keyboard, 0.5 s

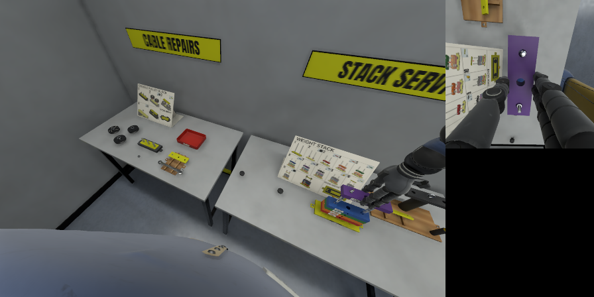R 635 623 275, -1 100 -2, -44 -2 -90, 48, tips 0 -34 190, 15 37 192, -15 37 192. Base. Camera 891, -1 75 66, 100 1 0

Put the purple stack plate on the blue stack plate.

> d1 f86 w2 k3 j1 x15 thumb 0 1 -2
